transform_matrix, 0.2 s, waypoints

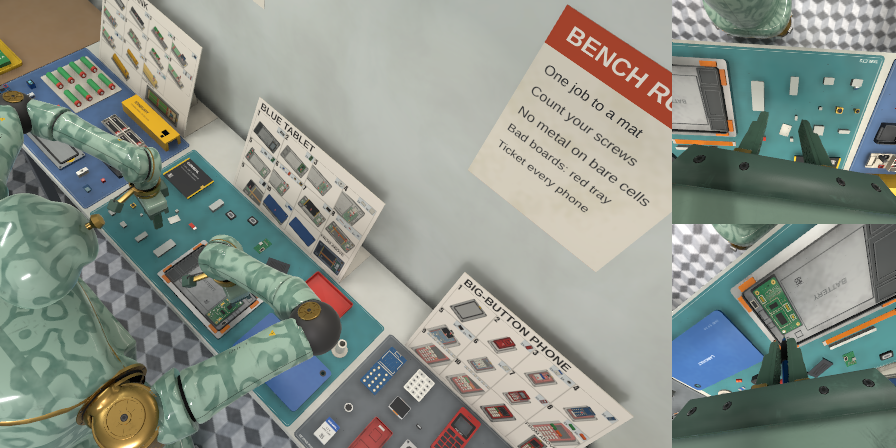R 421 -85 77, 15 -5 -99, 31 95 0, 11. L 406 210 85, 0 0 -100, 18 98 0, 43. Base. Camera 57 -499 1282, 48 27 -84, 68 -72 15
right matrix: -0.937 0.312 0.155 0.421 0.308 0.950 -0.053 -0.085 -0.163 -0.002 -0.987 0.077; gripper: 0.011
left matrix: -0.984 0.181 -0.003 0.406 0.181 0.984 -0.001 0.210 0.003 -0.002 -1.000 0.085; gripper: 0.043
base: 0.000 0.000 0.000

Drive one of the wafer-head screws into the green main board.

right matrix: -0.979 -0.127 0.162 0.421 -0.126 0.992 0.019 -0.088 -0.163 -0.002 -0.987 0.077; gripper: 0.000
left matrix: -0.984 0.181 -0.003 0.406 0.181 0.984 -0.001 0.210 0.003 -0.001 -1.000 0.085
